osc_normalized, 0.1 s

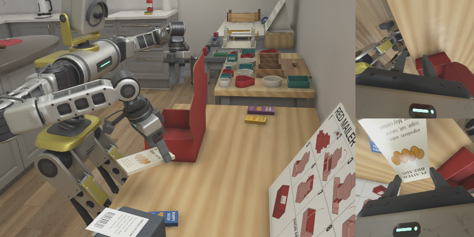R 409 -332 135, 26 24 -94, -70 71 -1, 75. L 311 229 151, 1 -20 -98, 89 -44 10, 39. Base. Camera 678 -1076 570, -25 88 -40, 97 25 -5

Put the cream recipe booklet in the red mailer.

[-0.058, 0.151, 0.002, 0.001, 0.000, 0.132, -0.26, 0.000, 0.000, 0.000, 0.000, 0.000, 0.000, 0.28, 0.000, 0.000, 0.000]
